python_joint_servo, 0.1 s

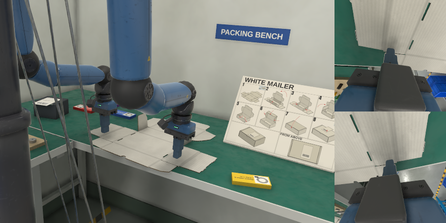R joints -6 -4 87 2 -83 7, 406 -172 39, 0 3 -100, -1 -100 -3, 0. L joints -6 -3 87 2 -83 5, 408 176 38, 1 -3 -100, 0 -100 3, 0. Torso joints 835. Base. Camera -429 -645 502, 81 51 -31, 55 -83 6
right.servo_j([-0.112, -0.062, 1.522, 0.030, -1.451, 0.122])
right.gripper.move(0.000)
left.servo_j([-0.101, -0.057, 1.515, 0.030, -1.447, 0.094])
left.gripper.move(0.000)
torso.move(0.835)
base.move(0.000, 0.000, 0.000)

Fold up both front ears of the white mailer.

right.servo_j([-0.062, -0.138, 1.552, 0.004, -1.416, 0.074])
left.servo_j([-0.047, -0.136, 1.549, 0.004, -1.410, 0.042])
left.gripper.move(0.001)
